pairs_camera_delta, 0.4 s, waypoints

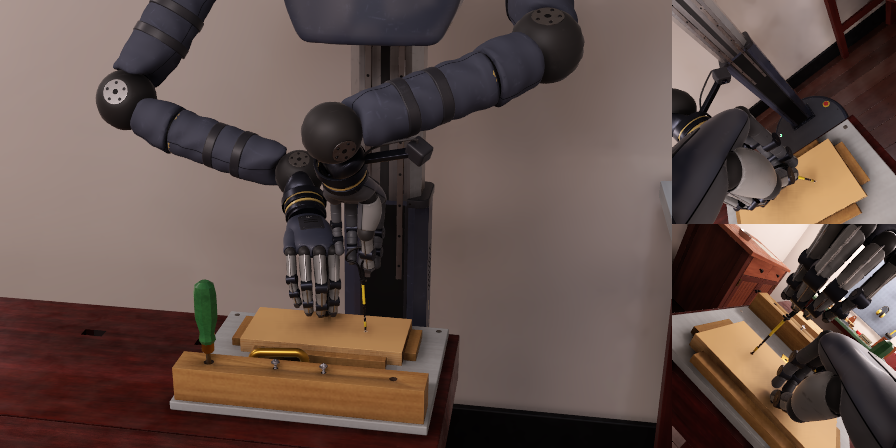R -12 115 1422, 7 100 -3, 13 -4 -99, 0, tips 15 40 124, 21 55 125, 4 55 125, -12 56 122, -27 58 110. L 46 48 1353, 6 95 29, -24 30 -92, 0, tips 15 -39 125, 21 -51 126, 4 -52 126, -13 -56 121, -28 -53 109. Base. Camera 652, -1 -93 -36

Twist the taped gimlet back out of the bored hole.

R: position x=-1 y=+8 z=+3 rotation rx=+0.5 ry=+0.0 rz=+0.3 grip=+14 thumb thumb_x=+0 thumb_y=-14 thumb_z=+3 index index_x=+0 index_y=+0 index_z=+0 middle middle_x=+0 middle_y=-1 middle_z=+0 ring ring_x=+0 ring_y=+0 ring_z=+0 little little_x=+0 little_y=+1 little_z=+0 | L: position x=+3 y=+3 z=+2 rotation rx=+2.1 ry=-42.8 rz=-12.0 thumb thumb_x=+3 thumb_y=-25 thumb_z=-11 index index_x=-2 index_y=+15 index_z=-7 middle middle_x=+1 middle_y=+7 middle_z=-5 ring ring_x=+0 ring_y=+2 ring_z=-1 little little_x=+0 little_y=+4 little_z=+0 | base forward=+0 left=+0 turn_left=+0.0
